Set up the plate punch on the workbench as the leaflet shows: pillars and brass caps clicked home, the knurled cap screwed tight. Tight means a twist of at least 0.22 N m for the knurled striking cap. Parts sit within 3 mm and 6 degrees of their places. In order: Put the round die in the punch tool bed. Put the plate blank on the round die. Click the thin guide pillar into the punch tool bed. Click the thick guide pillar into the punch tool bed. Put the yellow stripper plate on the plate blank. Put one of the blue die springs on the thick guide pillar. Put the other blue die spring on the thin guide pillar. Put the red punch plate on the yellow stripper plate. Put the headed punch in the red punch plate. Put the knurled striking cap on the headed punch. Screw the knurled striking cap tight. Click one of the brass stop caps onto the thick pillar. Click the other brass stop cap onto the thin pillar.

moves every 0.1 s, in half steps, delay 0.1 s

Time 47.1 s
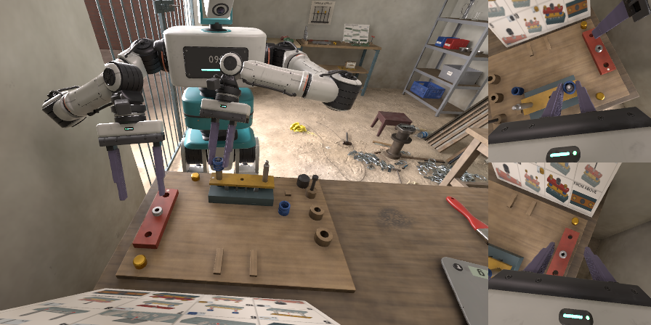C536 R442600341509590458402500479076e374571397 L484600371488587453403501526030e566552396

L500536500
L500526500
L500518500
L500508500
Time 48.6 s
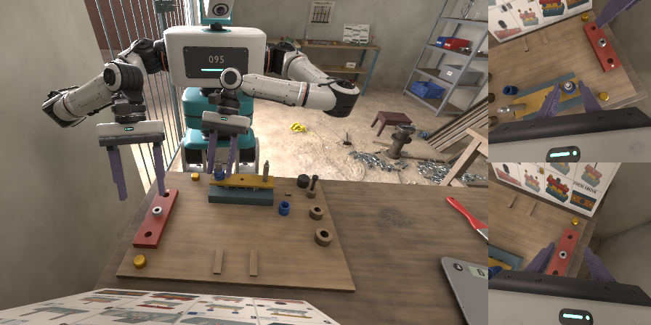C536 R442601341509590458402500479076e374572397 L484607371488587453403500526045e567557396

R511534516500524500500 L500438500
R513544516500526500500e511508496 L504424499
R510546512500524500500e509502495 L515420494502494500500
R505538507500518500500 L535442486506484499506
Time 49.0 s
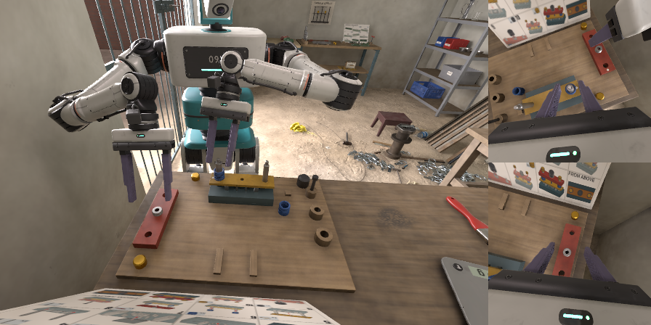C536 R444608344503590457400500494076e377574396 L484595371488587453403500526045e566550396

R501528504500510498500 L559486473510476500500
R500516500 L576520468510470500500
L583532467512468498500
R500500500 L581534467512466498500
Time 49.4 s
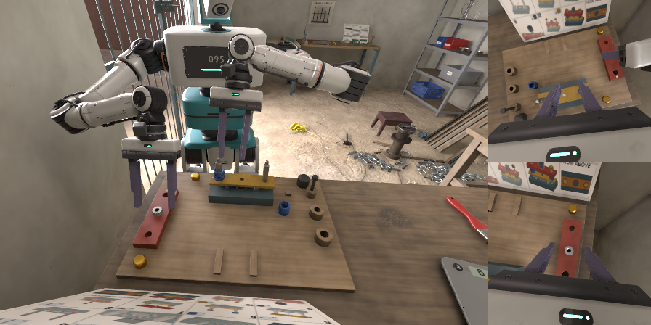C536 R445614345499590457400501503076e377576396 L496590366495590457400499510052e572548398

L578532469510466500500
L578532469510468502500
L578532469512468502500e533510524
L576534468512468502500e527504521
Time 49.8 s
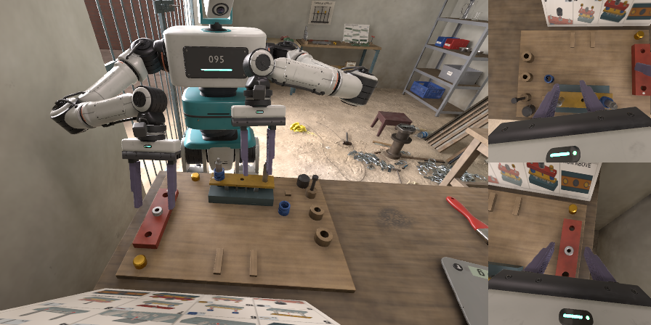C536 R445614345500590457400501503076e377576396 L513597359505594465401499485051e580551403

L574536468510468502500e525512520
L563542474508472503500e519516517
L543552483506482501500
L522550491502490500500
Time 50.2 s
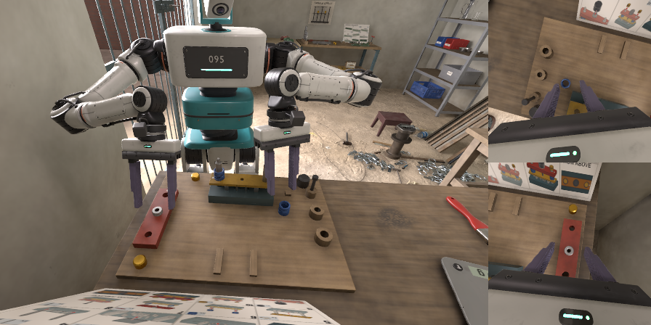C536 R445614345500590457400501503076e377576396 L529606353510596475408499462051e586554408

L507534497
L500518500
L500506500
L500502500
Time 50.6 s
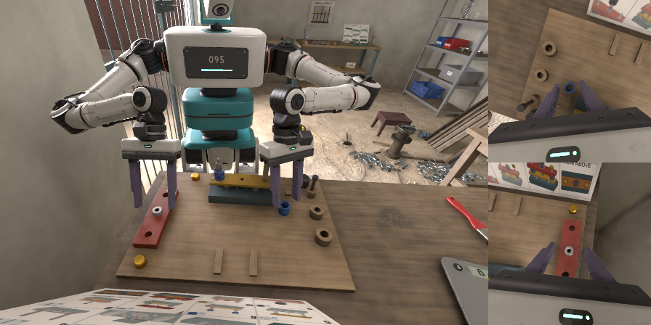C536 R445614345500590457400501503076e377576396 L532614352510597477409500458051e587557409

hold
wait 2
L500508502
L500518502
L500530502502500500500
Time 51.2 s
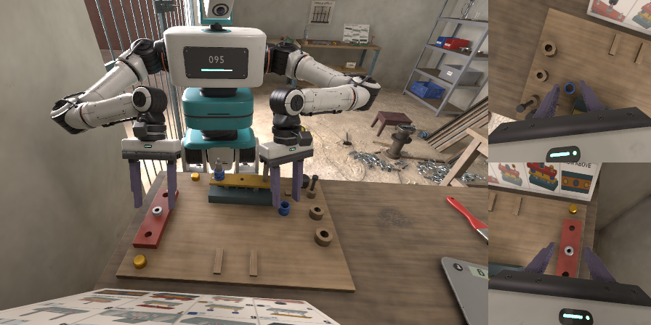C536 R445614345500590457400501503076e377576396 L532614352511597476409500458051e587557409

L500536502
L500530502
L500522502
L500510500
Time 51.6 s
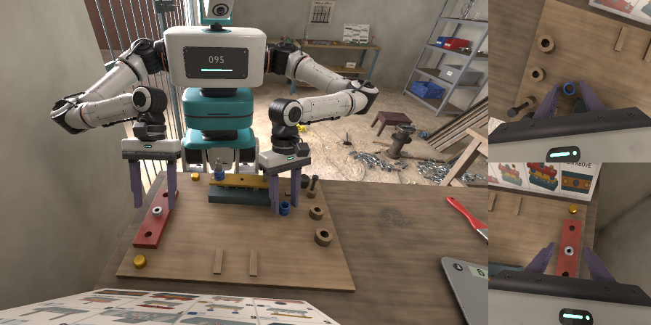C536 R445614345500590457400501503076e377576396 L532621352510597477409500458051e587560410

hold
hold
L500500500500500500468
hold
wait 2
